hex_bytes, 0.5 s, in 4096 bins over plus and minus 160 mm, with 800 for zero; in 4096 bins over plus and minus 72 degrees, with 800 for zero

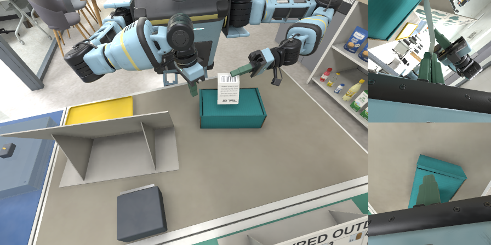R 6 416 461, 14 99 0, -45 7 89, 0. L 152 397 524, -94 18 -28, -2 -86 -51, 0. Base. Camera 587, -5 78 62, 100 7 0

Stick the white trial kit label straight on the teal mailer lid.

7FC804801800800800FFF7F07FF7F8800800800FF9800800800
